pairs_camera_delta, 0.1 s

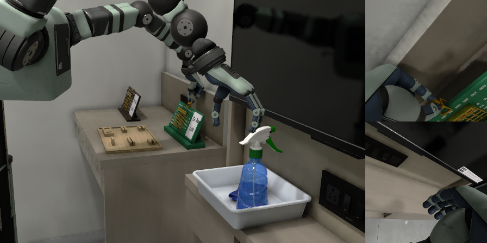R 102 3 819, -3 96 26, 94 12 -32, 61, tips 13 3 105, 17 76 105, 3 76 105, -11 76 102. L 37 -88 1746, -33 93 14, -82 -21 -53, 0, tips 12 -31 104, 14 -44 105, 5 -38 52, -8 -35 47. Base. Camera 507, 2 -97 -25

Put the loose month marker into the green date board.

R: position x=+0 y=+0 z=+0 grip=+1 thumb thumb_x=+1 thumb_y=+0 thumb_z=+0 index index_x=+0 index_y=+1 index_z=+0 middle middle_x=+0 middle_y=+0 middle_z=+0 | L: position x=-4 y=+9 z=+0 rotation rx=+0.0 ry=+0.1 rz=+0.0 thumb thumb_x=+1 thumb_y=-11 thumb_z=-4 index index_x=+2 index_y=+10 index_z=-4 middle middle_x=+0 middle_y=+0 middle_z=+0 ring ring_x=+0 ring_y=+0 ring_z=+0 | base forward=+0 left=+0 turn_left=+0.0
